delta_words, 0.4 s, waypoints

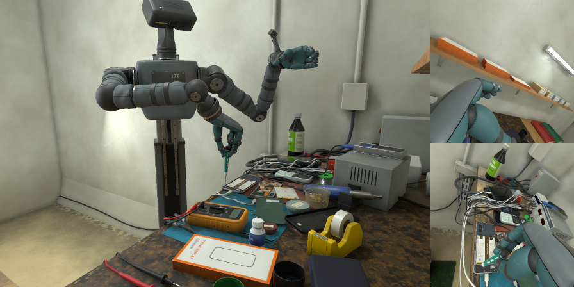R 34 216 842, 0 100 7, 87 -3 49, 3, tips 14 37 124, 24 56 126, 6 53 125, -10 41 60, -21 40 54. L 250 -69 923, -39 24 -89, -87 23 44, 96, tips 15 12 123, 21 -106 124, 4 -106 125, -13 -107 122, -28 -104 102. Camera 342, 0 22 98, 100 1 0

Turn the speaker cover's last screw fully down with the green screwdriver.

R down 7 close 3t500504499i499496499m500498499r500500500l500500500 L right 0 tipaway 0
